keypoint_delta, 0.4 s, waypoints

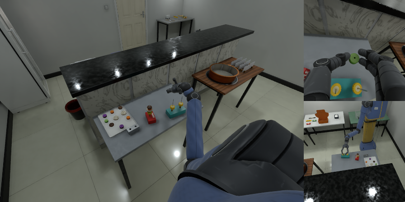R 178 719 951, -17 61 77, 89 -23 38, 22, tips 0 -23 176, 15 19 177, -15 23 178. Base. Head -38 42. Camera 956, 0 67 74, 100 0 0

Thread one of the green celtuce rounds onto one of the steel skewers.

R592482498520507498494514486t500505499i500500500m500493498
